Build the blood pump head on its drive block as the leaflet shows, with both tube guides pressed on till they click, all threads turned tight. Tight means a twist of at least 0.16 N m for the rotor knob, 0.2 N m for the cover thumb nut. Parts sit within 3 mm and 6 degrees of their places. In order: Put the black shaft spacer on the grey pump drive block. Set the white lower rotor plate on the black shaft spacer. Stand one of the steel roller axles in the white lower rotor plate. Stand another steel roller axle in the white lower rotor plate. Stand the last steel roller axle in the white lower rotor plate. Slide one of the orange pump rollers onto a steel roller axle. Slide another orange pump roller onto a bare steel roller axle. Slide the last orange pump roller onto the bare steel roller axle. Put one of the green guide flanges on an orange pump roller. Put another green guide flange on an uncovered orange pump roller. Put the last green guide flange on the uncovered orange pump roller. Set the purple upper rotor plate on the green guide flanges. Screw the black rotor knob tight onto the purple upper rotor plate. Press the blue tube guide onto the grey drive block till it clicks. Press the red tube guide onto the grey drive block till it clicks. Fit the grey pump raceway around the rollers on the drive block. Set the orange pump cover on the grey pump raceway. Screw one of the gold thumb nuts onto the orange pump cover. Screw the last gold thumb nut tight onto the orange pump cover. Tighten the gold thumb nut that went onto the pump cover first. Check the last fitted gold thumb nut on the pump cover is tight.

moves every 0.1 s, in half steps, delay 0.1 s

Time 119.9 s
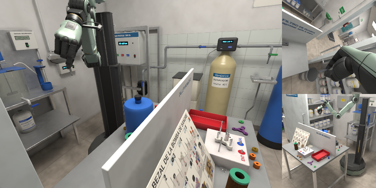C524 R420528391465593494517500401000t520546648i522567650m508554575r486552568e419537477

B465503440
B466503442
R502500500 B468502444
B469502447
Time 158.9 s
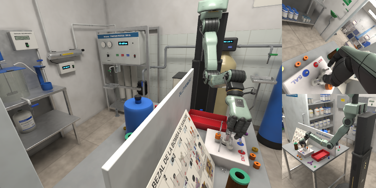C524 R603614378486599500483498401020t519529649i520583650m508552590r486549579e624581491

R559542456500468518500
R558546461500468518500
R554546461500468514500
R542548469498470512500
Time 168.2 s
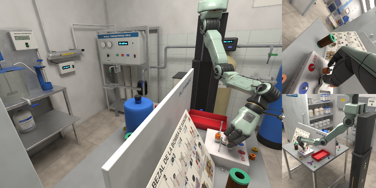C524 R597623375473593524431498428019t519530649i520583650m508552585r487549576e631566472

Rm500500503
hold
R500496500m499500502
R500478500m499500502
R502460500t500499500i500501500
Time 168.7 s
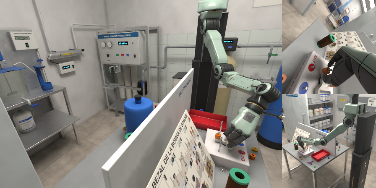C524 R597623375473593524431498428019t519530649i520582650m508553588r487549580e631566472

R510454501500494498500m500500501
R524462499500484498500
R540494499502474500500
R552526498502468500500
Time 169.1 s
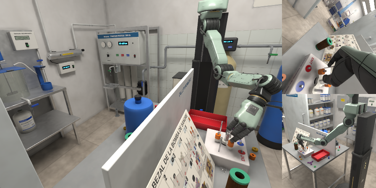C524 R600614374473594521435498424020t519529649i520583650m508552589r487549580e632567474

R556538495500464500500
R556538495500462500500
R556536497502462500500
R556536495502464498500
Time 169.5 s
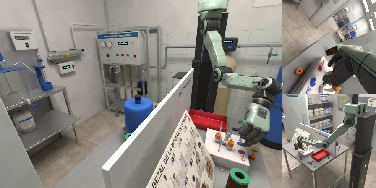C524 R612621373467593514458499409020t519529649i520583650m508552589r487549580e635573480

R554536497500464498500
R548536500500464498500
R535534506500466500500
R519532510500470500500
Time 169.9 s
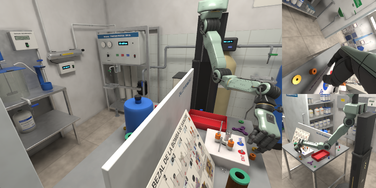C524 R624629372465593506485500401020t519529649i520583650m508552589r487549580e637577485

R509536509500480498500
R503538506500490498500
R500524502
R500508500
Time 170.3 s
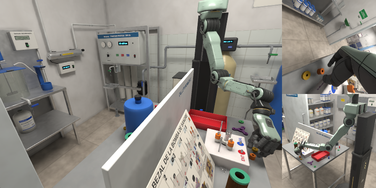C524 R627637374464593500501501400020t519529649i520583650m508552589r487549580e636580490

R500500500498500500500
hold
hold
R498512500
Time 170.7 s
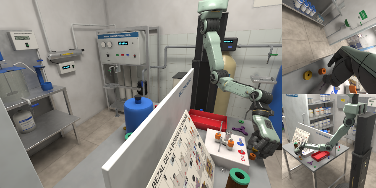C524 R627638374464593499502500400020t519529649i520583650m508552589r487549580e636580490

R498524500
R500528500
R500524500
R500514500
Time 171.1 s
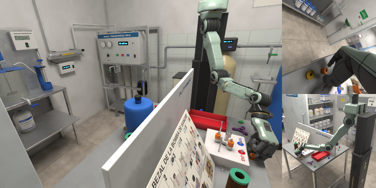C524 R627642374464593499501500400020t519529649i520583650m508552589r487549580e636580490

hold
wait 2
Rt500502500i500499500
R502500500t500506500i500496500
hold
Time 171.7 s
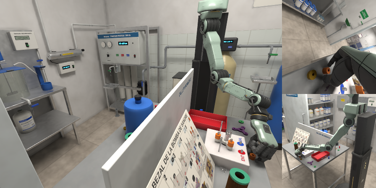C524 R627644374464593499501500400019t519530649i520583650m508552589r487549580e636580490

Rt500505500i500496500
Rt500504500i500496500
Rt500504500i500496500
Rt500504500i501496500
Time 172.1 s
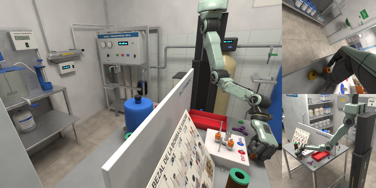C524 R627644374464593499501500400010t520536649i520578650m508552589r487549580e636580489

Rt500501500i500499500
Rt501505498i501495498m500500499r500500499
Rt501510497i501490497m500500496r500500496
Rt501512496i501488496
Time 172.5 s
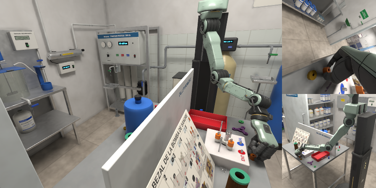C524 R627644373464593499501500400008t520538649i521577650m508552589r487549579e636580489

Ri501489497m500500496r500500496
Rm500500496r500500497
Rm500500496r500500497
Rt502511497m500500496r500501497
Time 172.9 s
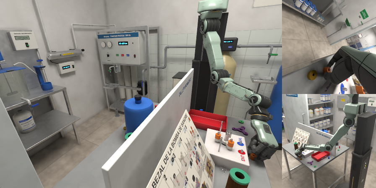C524 R627644374464593499501500400007t519539648i521576649m508553583r487549574e636580489

R500496502
R500484502m500500496r500501497
R498468500
R496448502500502500500m500500497r500501497
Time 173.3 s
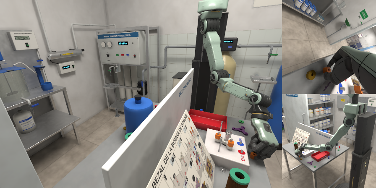C524 R627641374464593499502500400007t519539648i521576649m508553579r487550570e636580490

R489432509502506500500m500501498
R469426524502508500500
R448426537500510500500m500501499r500501499
R437428544500510500500
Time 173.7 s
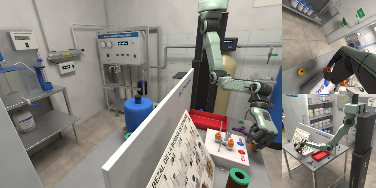C524 R622626377464593501497500400007t519539648i521576649m508554576r487551568e635582492

R433430545500510502500
R439436542500510502500
R448446535500508502500
R467480522
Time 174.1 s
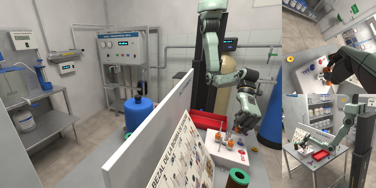C524 R609611387464593502490498400008t519539648i521576649m508554576r486552568e631585497

R483514512500504500500
R493520505
hold
hold
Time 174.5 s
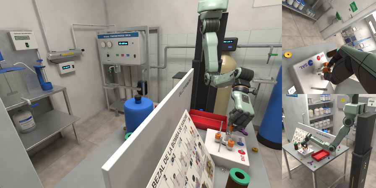C524 R605612389464593502488498401008t519539648i521576649m508554576r486552568e629586500

hold
R500504500
R500508500
R500510500
R500510500
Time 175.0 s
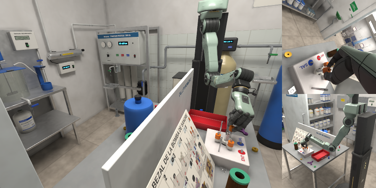C524 R605613389464593503488498401008t519539648i521576649m508554576r486552568e629586500

R500510500
R500510500
R500514500
R500520500
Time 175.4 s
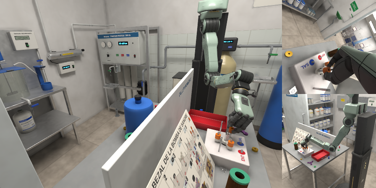C524 R605615389464593503488498401008t519539648i521576649m508554576r486552568e629586500

R500524500
R498526500
R498522502
R500518502
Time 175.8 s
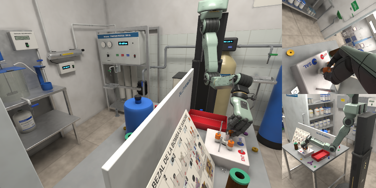C524 R605621389464593503488498401008t519539648i521576649m508554576r486552568e629587501

R500512500
R500508500
hold
hold
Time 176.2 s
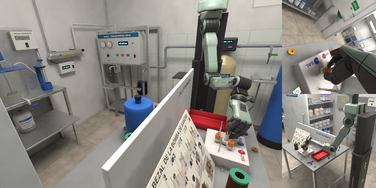C524 R605624389464593502488498401008t519539648i521576649m508554576r486552568e629587502

hold
Rt502510498i501491498
Rt501505499i500496499
Rt500499500i500500499
Ri500501500
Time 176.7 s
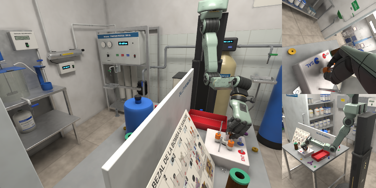C524 R605623389464593502488498401008t519538648i521577650m508554576r486552568e629587502

Rt500499500
Rt500499500i500501500
Rt500498500i500501500
Rt500496500i499503500
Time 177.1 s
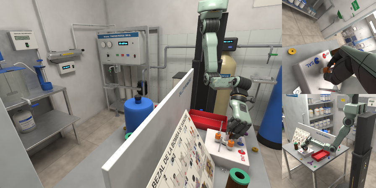C524 R605624389464593502488498401011t519536648i521578649m508554576r486552568e629587502

Rm500500501r500499501
Rt501496500m500499506r500498506
Ri500501500m500500507r500497508
Rt500498500r500498508
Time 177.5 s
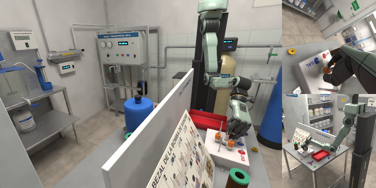C524 R605624389464593502488498401016t519532648i520581650m508553580r487550571e629587502

Ri500501500m500501505r500499506
Rm500500503r500500504
Rm500500503
Rt500499500m500500503
R500488500
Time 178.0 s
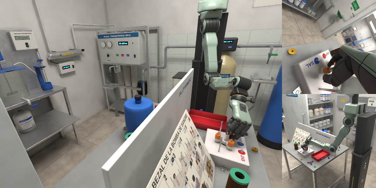C524 R605624389464593502488498401018t519531648i520583650m508554585r487548579e629587502

R500474500
R500468500m500499502
R500472500
R500482500
